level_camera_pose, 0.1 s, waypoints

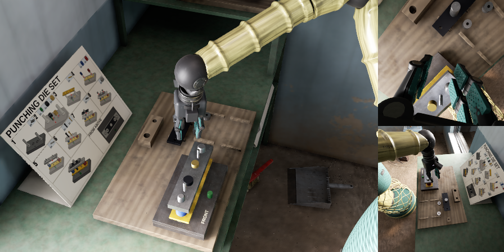R -13 887 838, -6 99 12, 99 4 14, 42. Camera 1080, -1 72 69, 100 1 0
R497722460494599512599504514042

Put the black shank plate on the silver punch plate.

R492729477487597520592505539042
